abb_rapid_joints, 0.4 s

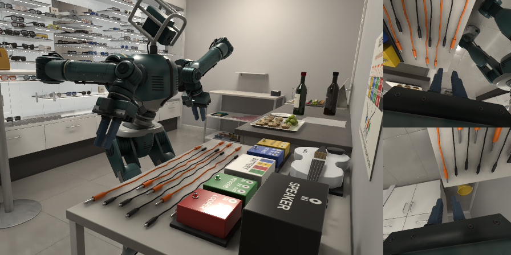R joints 109 80 -108 101 -115 96 -83, 427 -543 971, 8 -48 -87, 98 21 -2, 21. L joints 119 -9 -115 89 -55 93 4, 344 -12 967, -9 48 -87, -98 -18 0, 21. Torso joints 356. Base. Camera 1044 -934 1179, -61 76 -22, 77 64 4
T_ROB_R: MoveAbsJ [109.4,79.7,-108.2,101.1,-115.3,95.5,-83.3], vmax, fine, tool0;
T_ROB_R: g_MoveTo 20.9;
T_ROB_L: MoveAbsJ [118.6,-9.4,-114.9,89.1,-55.2,93.4,4.4], vmax, fine, tool0;
T_ROB_L: g_MoveTo 21.3;
Set_torso [356.3];
Set_base [0.0,0.0,0.0];

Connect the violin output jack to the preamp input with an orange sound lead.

T_ROB_R: MoveAbsJ [107.5,80.0,-108.9,98.9,-117.2,92.6,-82.1], vmax, fine, tool0;
T_ROB_L: MoveAbsJ [117.6,-10.8,-115.2,87.9,-55.3,93.0,5.3], vmax, fine, tool0;
